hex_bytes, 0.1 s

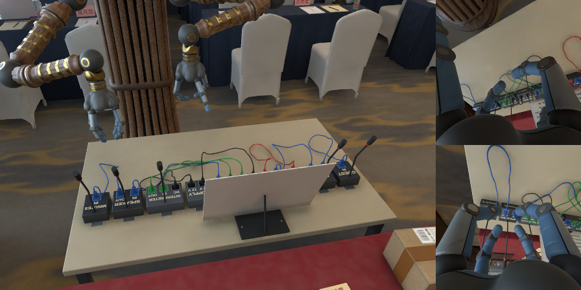R -418 737 1056, 10 96 -26, 92 -19 -34, 48, tips 0 -34 179, 34 0 179, 0 34 179, -33 0 179. L -114 714 1302, 0 100 -1, 86 1 52, 24, tips 0 22 162, 143 0 160, 0 -22 163, -146 0 157. Base. Camera 965, 0 60 80, 100 0 0

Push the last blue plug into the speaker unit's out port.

89374976F800800800C0C800800800800800800800800800800800800800800800800800800E0B800800800800800800800800800800800800800800800
